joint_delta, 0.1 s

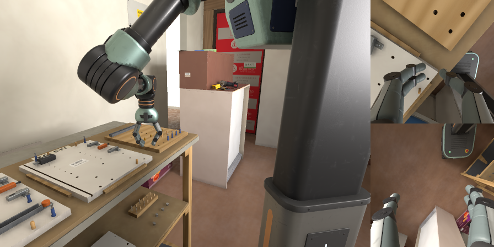R joints -16 87 130 78 -80 -50, 350 -380 281, 0 0 -100, 0 100 0, 126, tips 0 -75 146, 12 74 147, -12 74 147. L joints -23 42 113 37 -84 100, 317 390 83, 3 2 -100, -9 -100 -2, 26, tips 0 23 146, 12 -21 146, -12 -21 147. Torso joints 900. Base. Camera -464 361 393, 95 -15 -29, -16 -99 0

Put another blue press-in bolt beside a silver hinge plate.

R494509499504510501500 L601366468391412357500t500500500i500500500m500500500 B500500500
